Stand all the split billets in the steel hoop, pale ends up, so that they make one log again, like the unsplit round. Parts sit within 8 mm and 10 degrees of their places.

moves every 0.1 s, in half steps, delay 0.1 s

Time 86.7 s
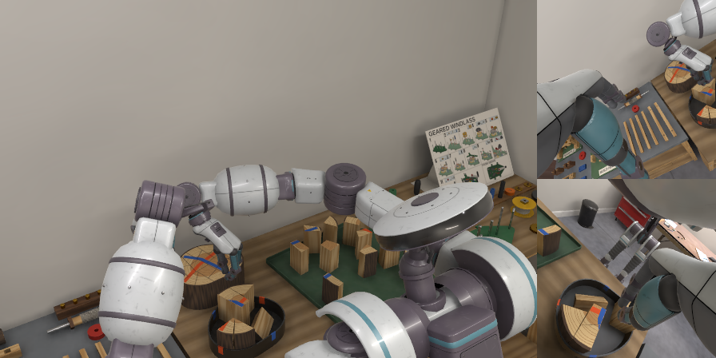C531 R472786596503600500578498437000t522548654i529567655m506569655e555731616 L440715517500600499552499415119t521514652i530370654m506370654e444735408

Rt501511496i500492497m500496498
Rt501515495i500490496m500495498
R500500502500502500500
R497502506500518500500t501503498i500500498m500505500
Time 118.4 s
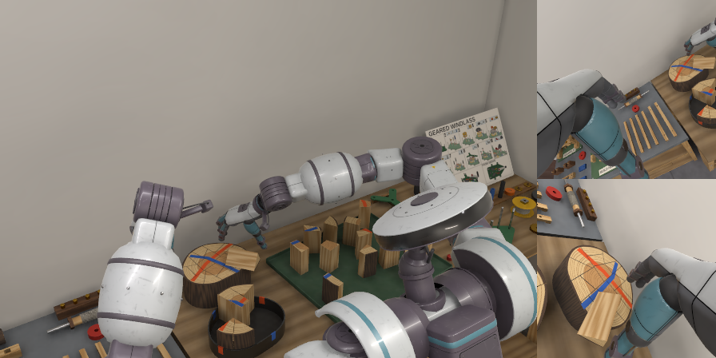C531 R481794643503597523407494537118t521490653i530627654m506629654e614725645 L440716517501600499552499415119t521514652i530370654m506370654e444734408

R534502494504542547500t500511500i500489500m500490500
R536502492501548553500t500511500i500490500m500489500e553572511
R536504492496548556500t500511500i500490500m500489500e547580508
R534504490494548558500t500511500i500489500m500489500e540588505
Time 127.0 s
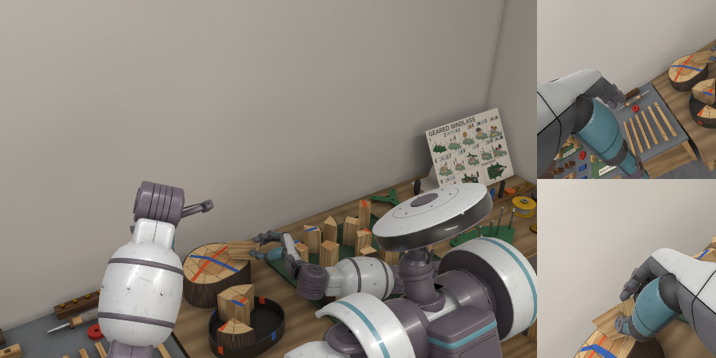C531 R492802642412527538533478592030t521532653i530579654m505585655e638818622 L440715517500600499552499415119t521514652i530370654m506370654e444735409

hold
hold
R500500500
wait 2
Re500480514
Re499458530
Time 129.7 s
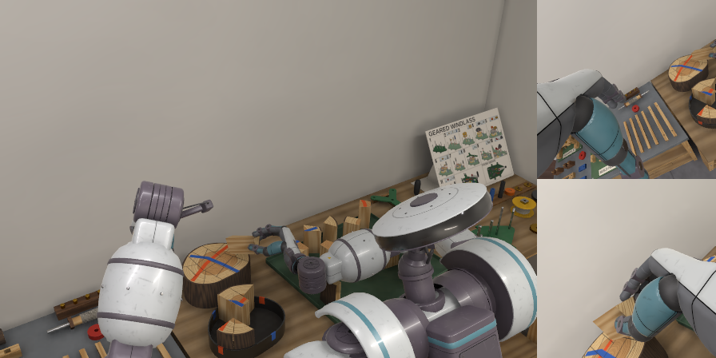C531 R491794642412529538532477592029t522532653i530579654m505584654e632783641 L440716517500600499552499415119t521514652i530370654m506370654e444735409

R495452491528488470500
R487456481536480460500
R479466468541474452500e502420523
R475482457543470451500e496416520
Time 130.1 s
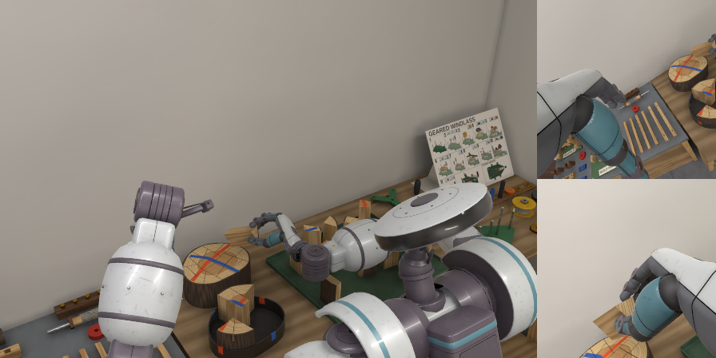C531 R490785640416541536514452587029t522532653i530579654m505584654e634777643 L440715517500600499552499415119t521514652i530370654m506370654e444735408

R472490450541466450500e493414517
R470494450539462450500e497408516
R470496450537460452500e492406511
R470494450537456454500e493398507
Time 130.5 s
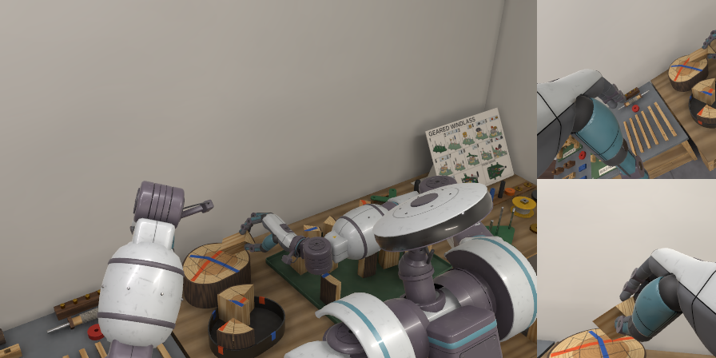C531 R484783629426559532474431567029t522532653i530579654m505584654e633759647 L440715517500600499552499415119t521514652i530370654m506370654e444735409

R470496450533452453500e489390502
R470496450531450453500e486380498
R470496450528448454500e477372490
R470496450526446456500e467356480
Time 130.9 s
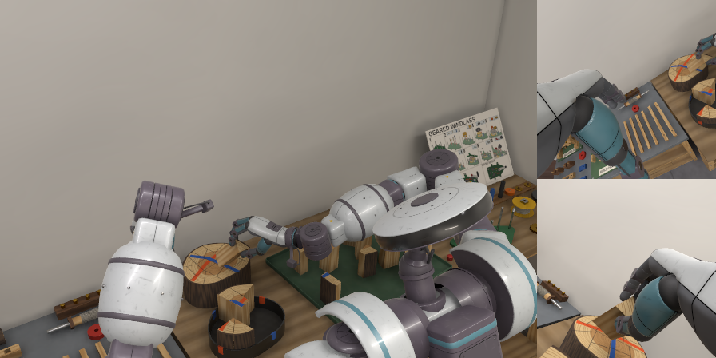C531 R478783619439575526434434534029t522532653i530579654m505584654e630737648 L440715517500600499552499415119t521514652i530370654m506370654e444735408

R470498452522446457500
R470496452518444458500
R470496454515444460500
R472496454513444462500
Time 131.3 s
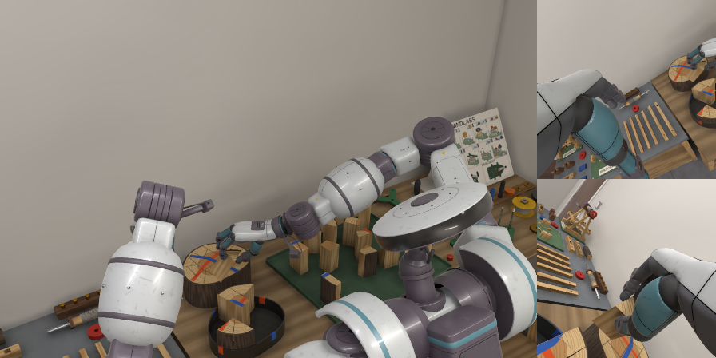C531 R473784609454587519411455494029t522532653i530579654m505584654e621708642 L440715517500600499552499415119t521514652i530370654m506370654e444735408

R471498456511444463500
R469496458508444467500
R469496458506442468500e378396375
R471496456504440466500e390454409
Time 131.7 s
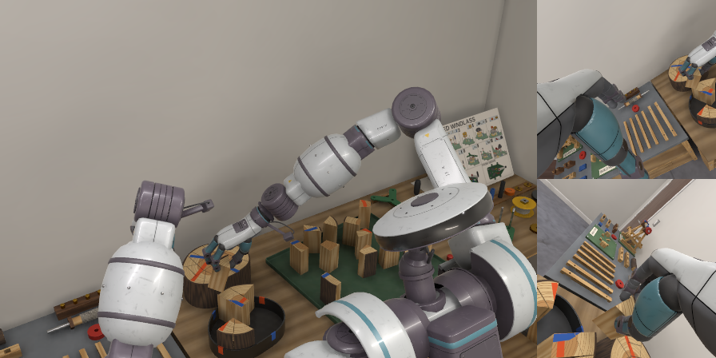C531 R467783599470595511414478454029t522532653i530579654m505584654e600675620 L440715517500600499552499415119t521514652i530370654m506370654e444735409

R476504463502446468500e411502452
R479510470499456473500e433532486
R484526477497470483500e455548512
R487540481499486494500e471550523
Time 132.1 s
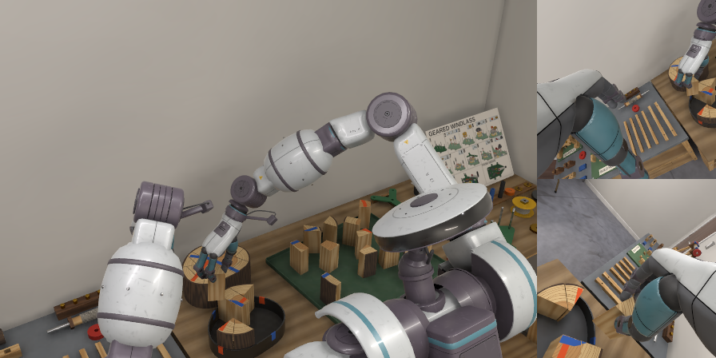C531 R463784591486599504434494426029t522532653i530579654m505584654e581672608 L440716517500600499552499415119t521514652i530370654m506370654e444735409

R494540489e488540524
R497522493e499522516
R500502498
hold
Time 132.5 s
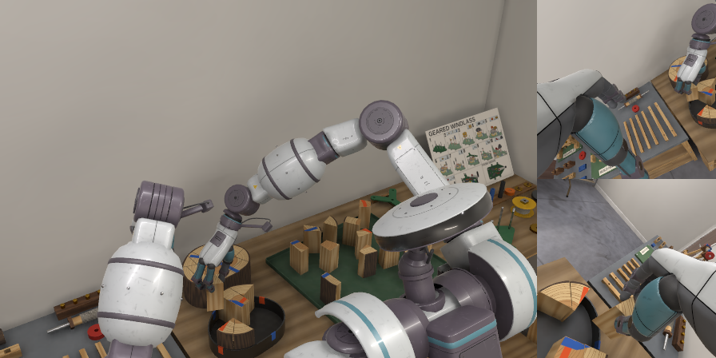C531 R462791589488599504436495423029t522532653i530579654m505584654e578680612 L440715517500600499552499415119t521514652i530370654m506370654e444735409

hold
hold
R494502499501498496500
R492506497503496494500e483506493
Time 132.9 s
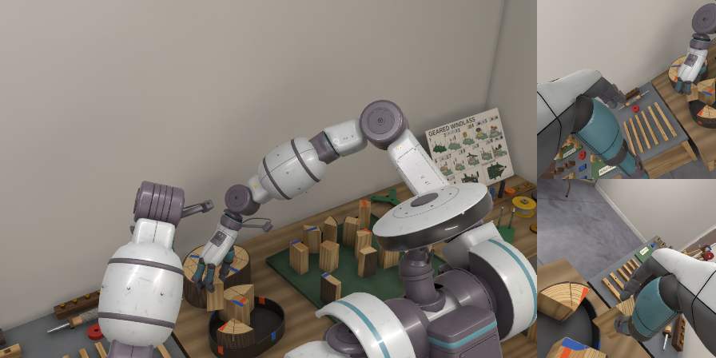C531 R462791589488599504436495423029t522532653i530579654m505584654e578680612 L440715517500600499552499415119t521514652i530370654m506370654e444735408

R492508497e488512500
R498512498500498498500e496516509
R500518500e501524518
R502528502e502534525
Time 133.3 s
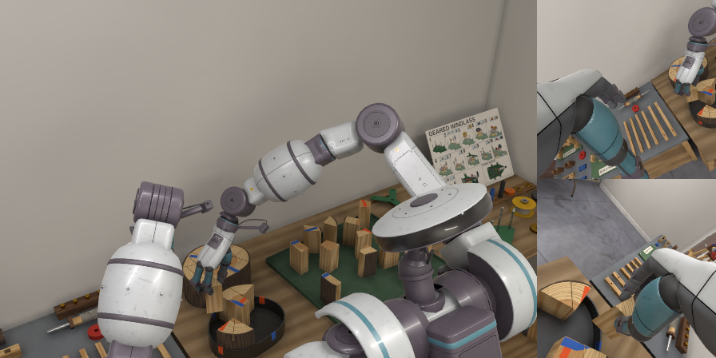C531 R461793589490599504438498422029t522532653i530579654m505584654e576682612 L440715517500600499552499415119t521514652i530370654m506370654e444735409

R504540501500498500500e503544531
R506546499500496500500e505546531
R506542501e505544529
R506544499500498500500e505552531
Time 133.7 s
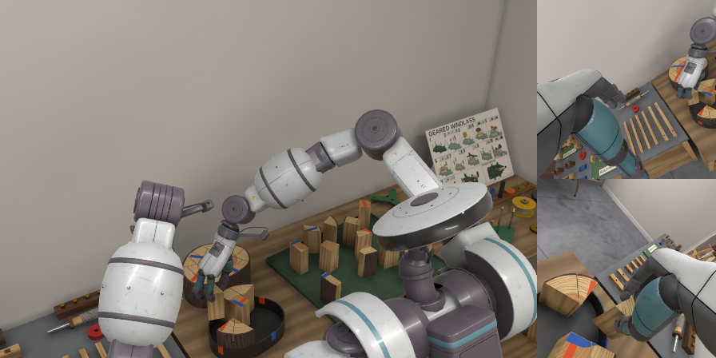C531 R462801589491599504439498421029t522532653i530579654m505584654e576690618 L440715517500600499552499415119t521514652i530370654m506370654e444735408

R502536498e507546528
R500538500e500546522
R496544499500502500500
R492550501500504500500
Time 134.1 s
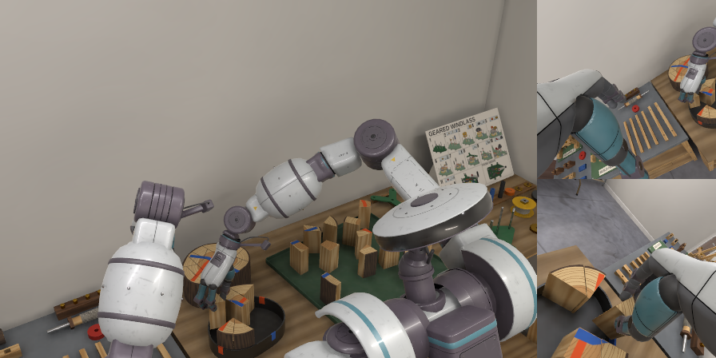C531 R462809589491599504439498421029t522532653i530579654m505584654e577700623 L440715517500600499552499415119t521514652i530370654m506370654e444735409

R492544501
R496528501500502502500
R500516500
hold
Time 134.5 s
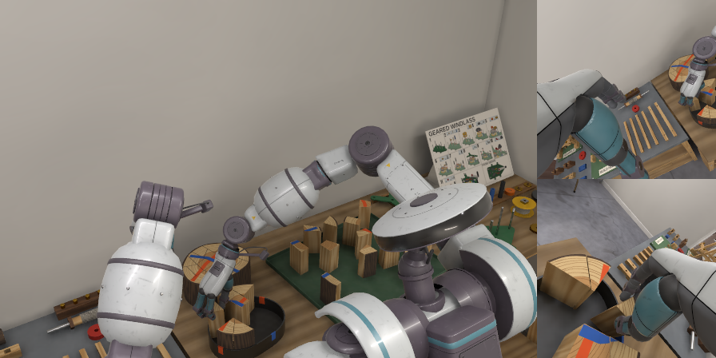C531 R461817589491599504438497422029t522532653i530579654m505584654e574705624 L440715517500600499552499415119t521514652i530370654m506370654e444735409

R500504500
R498504500
hold
hold
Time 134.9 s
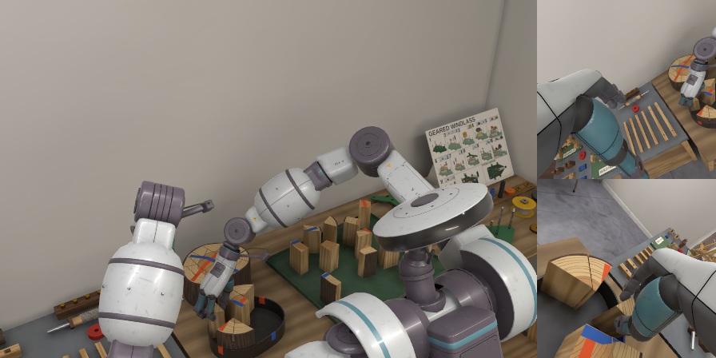C531 R461818589490599504438497422029t522532653i530579654m505584654e574706624 L441715517500600499552499415119t521514652i530370654m506370654e444735409

R500502502502502502500
R500502502504502503500
hold
R498504502
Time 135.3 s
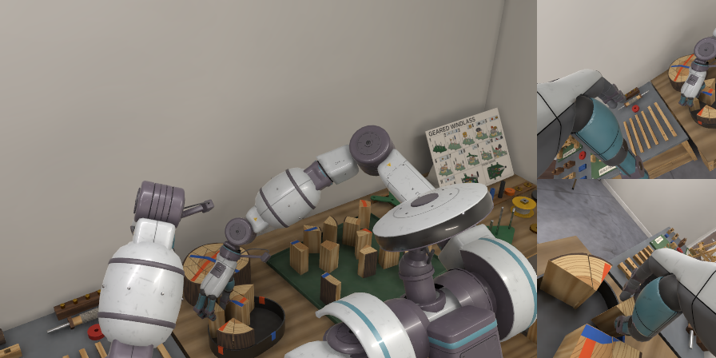C531 R461818589489599506437498422029t522532653i530579654m505584654e574705624 L441715517500600499552499415119t521514652i530370654m506370654e444735409

hold
R498504502
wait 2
R498502502501502504500
R500502502
